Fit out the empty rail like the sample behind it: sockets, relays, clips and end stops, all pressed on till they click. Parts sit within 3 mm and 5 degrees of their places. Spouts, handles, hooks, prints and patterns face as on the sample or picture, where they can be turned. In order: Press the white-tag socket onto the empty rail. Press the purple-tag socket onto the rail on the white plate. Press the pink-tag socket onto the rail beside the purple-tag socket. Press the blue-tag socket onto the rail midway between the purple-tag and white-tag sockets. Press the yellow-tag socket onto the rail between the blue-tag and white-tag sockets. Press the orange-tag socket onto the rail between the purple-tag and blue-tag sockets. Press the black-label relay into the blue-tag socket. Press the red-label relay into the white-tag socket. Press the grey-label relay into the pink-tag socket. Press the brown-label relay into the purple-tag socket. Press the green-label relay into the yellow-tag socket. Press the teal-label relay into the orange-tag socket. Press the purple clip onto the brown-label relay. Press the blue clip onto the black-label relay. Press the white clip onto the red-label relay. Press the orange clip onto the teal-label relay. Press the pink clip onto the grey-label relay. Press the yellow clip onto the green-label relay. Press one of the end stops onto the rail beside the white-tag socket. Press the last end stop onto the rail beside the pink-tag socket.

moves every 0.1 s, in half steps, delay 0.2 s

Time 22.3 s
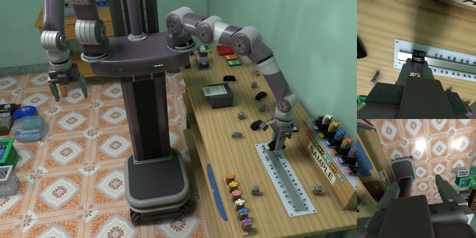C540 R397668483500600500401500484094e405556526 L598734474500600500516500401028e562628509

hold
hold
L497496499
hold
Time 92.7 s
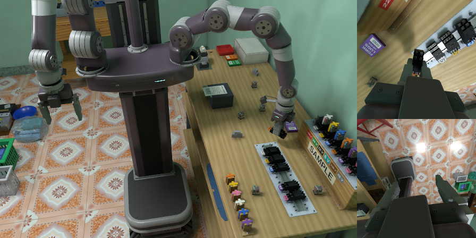C540 R399667450500600500401500485094e408557494 L603728485500600501435501424022e575607500

L493498377497434499500
L494500379497434499500
L493504388498438501500
L495514405497448499500
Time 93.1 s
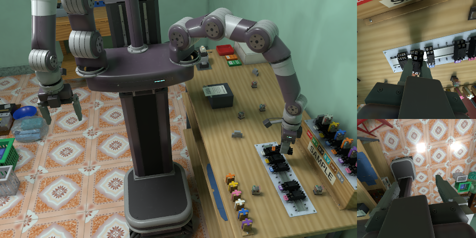C540 R399667450500600500401500485094e408557494 L602728463500600501472501404022e569613485

L496526427499460498500
L498534459499478498500
L497534484497492499500
L498520496
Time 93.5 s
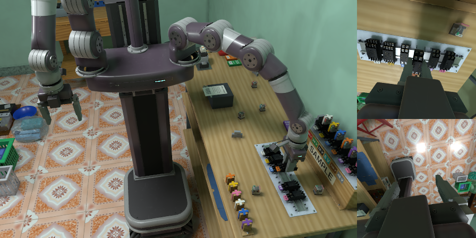C540 R399668450500600500401500485094e408557494 L600733441500600501513501401022e564624475

hold
L499498503
hold
hold
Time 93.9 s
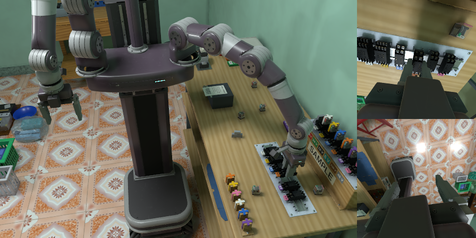C540 R399667450500600500401500485094e408557494 L601736440500600500514500401022e564630475

hold
L496502500500498500500
L491508500
L494514501
L496516502
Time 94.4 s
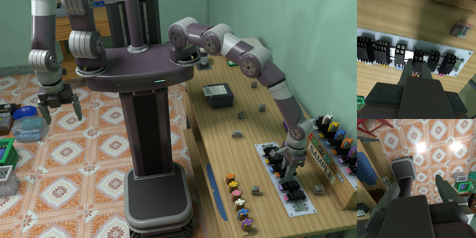C540 R399668450500600500401500485094e408557494 L600737440500600500515500401022e564631475

L498514501
L498512501
L501508502
L502506504
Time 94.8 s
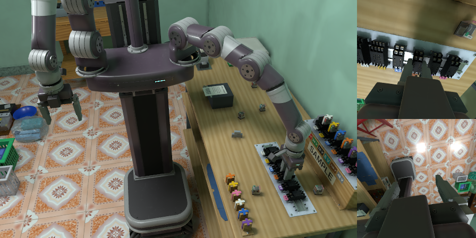C540 R399668450500600500401500485094e408557494 L600741440500600500515500401022e563634474

L501506502
L500504500
hold
hold
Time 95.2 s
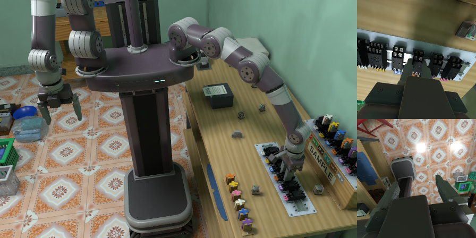C540 R399668450500600500401500485094e408557494 L600742440500600500515500401022e564636475

L499506503
L499510503
L499516503
L499520503
L499524503
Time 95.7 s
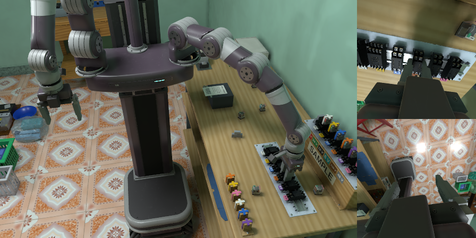C540 R399668450500600500401500485094e408557494 L600743440500600500515500401022e563637475

L498526501
hold
hold
L499518503
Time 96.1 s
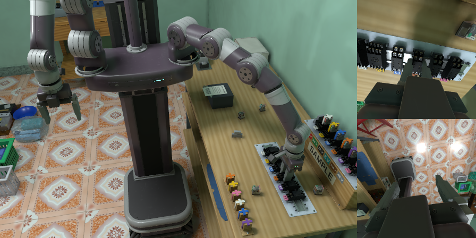C540 R398668451500600499401500485094e408557493 L600743440500600500515500401022e563638475

L499508503
L499500503
L498496501
L498494501
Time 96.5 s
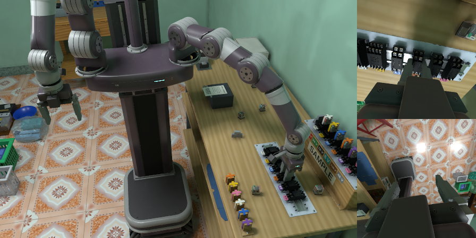C540 R399668450500600500401500485094e408557494 L600743440500600500515500401022e563637475

hold
hold
L498496501500498500510
L498498501500498500506
hold
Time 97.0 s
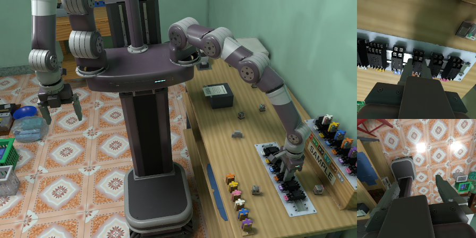C540 R399667450500600500401500485094e408557494 L600743440500600500515500401022e563636475

hold
hold
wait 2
L499482503
L497464504
